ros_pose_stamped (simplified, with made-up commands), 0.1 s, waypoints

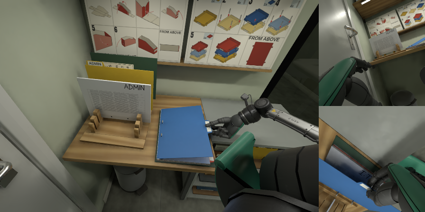R 295 -504 887, 64 75 -17, -12 -12 -99, 0, tips 14 41 124, 24 52 124, 5 52 124, -10 43 56, -22 41 51. L 218 199 780, 44 -68 -59, -62 25 -75, 96, tips 15 12 123, 21 -106 124, 4 -106 125, -13 -107 122, -28 -104 102. Base. Head -38 36. Camera 103 -53 1354, 59 -49 -64, -61 -79 5
right_pose: {position: {x: 0.2947, y: -0.5035, z: 0.8873}, orientation: {x: -0.715, y: 0.266, z: -0.219, w: 0.608}}
right_gripper: {position: 0.0000}
right_thumb: {thumb_x: 0.0142, thumb_y: 0.0408, thumb_z: 0.1237}
right_index: {index_x: 0.0235, index_y: 0.0519, index_z: 0.1242}
right_middle: {middle_x: 0.0051, middle_y: 0.0521, middle_z: 0.1243}
right_ring: {ring_x: -0.0099, ring_y: 0.0430, ring_z: 0.0562}
right_little: {little_x: -0.0217, little_y: 0.0414, little_z: 0.0511}
left_pose: {position: {x: 0.2179, y: 0.1992, z: 0.7798}, orientation: {x: -0.414, y: 0.790, z: -0.451, w: 0.042}}
left_gripper: {position: 0.0960}
left_thumb: {thumb_x: 0.0150, thumb_y: 0.0120, thumb_z: 0.1231}
left_index: {index_x: 0.0211, index_y: -0.1057, index_z: 0.1242}
left_middle: {middle_x: 0.0040, middle_y: -0.1062, middle_z: 0.1253}
left_ring: {ring_x: -0.0125, ring_y: -0.1069, ring_z: 0.1215}
left_little: {little_x: -0.0281, little_y: -0.1044, little_z: 0.1022}
base: {forward: 0.0000, left: 0.0000, turn_left: 0.000}
head: {pan: -0.660, tilt: 0.636}

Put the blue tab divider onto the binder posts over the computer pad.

right_pose: {position: {x: 0.2942, y: -0.5047, z: 0.8740}, orientation: {x: -0.785, y: 0.290, z: -0.189, w: 0.514}}
right_thumb: {thumb_x: 0.0155, thumb_y: 0.0619, thumb_z: 0.1142}
right_index: {index_x: 0.0212, index_y: 0.0426, index_z: 0.1207}
right_middle: {middle_x: 0.0054, middle_y: 0.0442, middle_z: 0.1198}
right_ring: {ring_x: -0.0100, ring_y: 0.0432, ring_z: 0.0561}
right_little: {little_x: -0.0210, little_y: 0.0405, little_z: 0.0518}
left_pose: {position: {x: 0.2181, y: 0.1998, z: 0.7789}, orientation: {x: -0.414, y: 0.790, z: -0.451, w: 0.042}}
base: {forward: 0.0000, left: 0.0003, turn_left: 0.001}
head: {pan: -0.647, tilt: 0.636}
